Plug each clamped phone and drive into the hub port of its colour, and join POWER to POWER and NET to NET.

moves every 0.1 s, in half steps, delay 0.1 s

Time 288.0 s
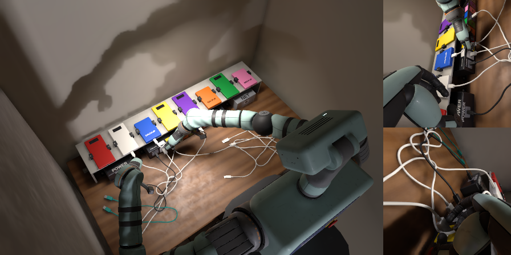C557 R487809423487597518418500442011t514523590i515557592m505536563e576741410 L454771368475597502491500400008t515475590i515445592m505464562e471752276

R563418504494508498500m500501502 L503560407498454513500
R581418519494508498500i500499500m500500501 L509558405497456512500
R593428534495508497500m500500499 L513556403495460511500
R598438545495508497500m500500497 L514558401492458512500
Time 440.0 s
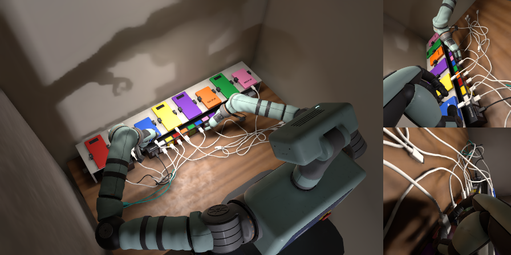C557 R528811452467588533427498431005t517529590i515557592m505538553e623759426 L467758394494600506435501424009t515476590i514445592m505464562e451723304

R511502469501522498500
R508502471502520501500i500499500
R502502482502514501500i500498500
Rt499498500m500500501
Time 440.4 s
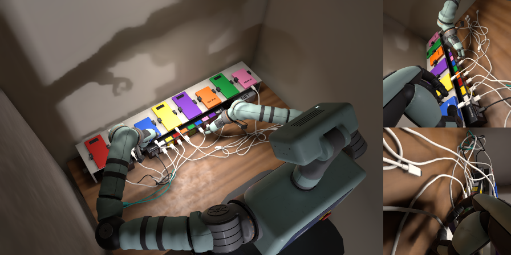C557 R530811446473588539418500443007t517528590i515557592m505538553e628761424 L467757394494600506435501424009t515476590i514445592m505464562e451723304

R501500498t499497500i500498500m500499504
Rt498497500m500498506
R503502499t498500500i500498500m500499508
R501506498t498504500i500495500
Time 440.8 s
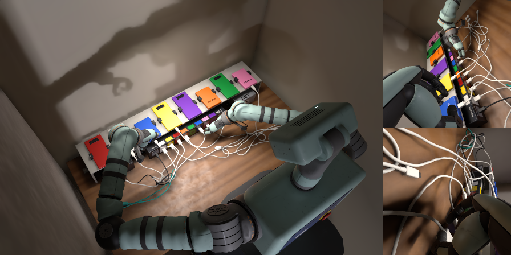C557 R530811446474588539417500444008t516525590i515555592m505536558e628762424 L467757394494600506435501424009t515476590i514445592m505464562e451723304

R499512497t499504500i500495500
Ri501495500
Rt500497500i501495500
R502500501i501495500
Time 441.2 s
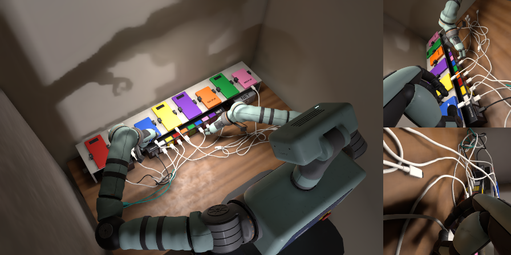C557 R530813446474588539417500444002t515529590i515550592m505537562e628762423 L467757394494600506435501424009t515476590i514445592m505464562e451723304

R501498503i500495500
R498498503i500495499
R499496504t500505498i500496497
R499494504t501513495i502492494m500500498
